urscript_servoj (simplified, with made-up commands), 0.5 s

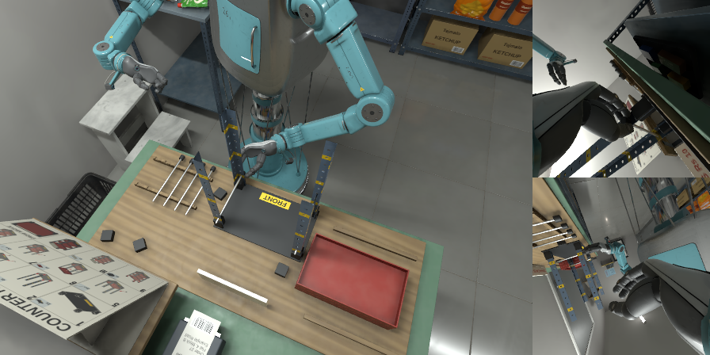R joints 39 37 -48 85 -41 73 -29, 425 -50 1095, 29 92 27, -84 38 -38, 16, tips 16 31 124, 24 62 125, 7 62 125. L joints -7 52 -57 103 -103 -55 47, 361 273 915, 92 40 2, -40 92 -1, 14, tips 16 -32 124, 24 -58 124, 7 -64 125. Torso joints 417. Base. Camera 668 713 1785, -34 -37 -86, -73 69 -1
right: servoj([0.6811, 0.6386, -0.8405, 1.4840, -0.7129, 1.2718, -0.5042])
right: rq_move(212)
right: set_thumb([0.016, 0.031, 0.124])
right: set_index([0.024, 0.062, 0.125])
right: set_middle([0.007, 0.062, 0.125])
left: servoj([-0.1138, 0.9053, -1.0009, 1.7941, -1.7900, -0.9660, 0.8190])
left: rq_move(217)
left: set_thumb([0.016, -0.032, 0.124])
left: set_index([0.024, -0.058, 0.124])
left: set_middle([0.007, -0.064, 0.125])
set_torso([0.417])
set_base([0.000, 0.000, 0.0000])

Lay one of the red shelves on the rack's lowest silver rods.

right: rq_move(211)
right: set_index([0.024, 0.061, 0.125])
left: rq_move(180)
left: set_thumb([0.015, -0.025, 0.124])
left: set_index([0.024, -0.068, 0.125])
left: set_middle([0.006, -0.069, 0.125])
